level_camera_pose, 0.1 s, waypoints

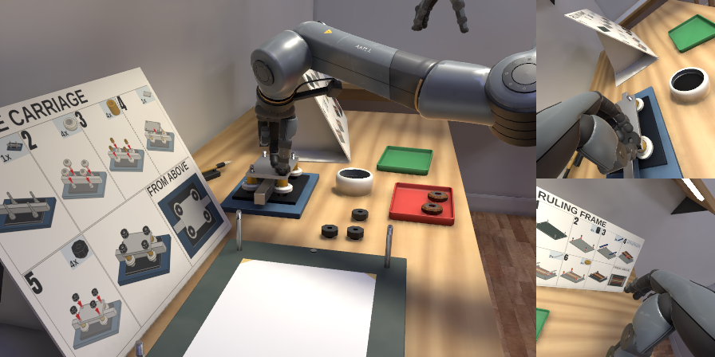R 412 101 1366, 0 100 0, -74 0 68, 96, tips 17 -13 122, 29 106 123, 6 107 125, -18 107 121. L 24 310 957, -1 100 0, 7 0 -100, 15, tips 18 -33 122, 25 -67 125, 6 -62 124, -14 -43 56. Camera 395, 0 34 94, 100 0 0
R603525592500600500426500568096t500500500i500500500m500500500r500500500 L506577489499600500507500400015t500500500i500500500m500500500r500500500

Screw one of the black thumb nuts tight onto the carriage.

R603526592500600500427500568096 L506578489498600500507500400000t503471489i499520494m500516493r500501500
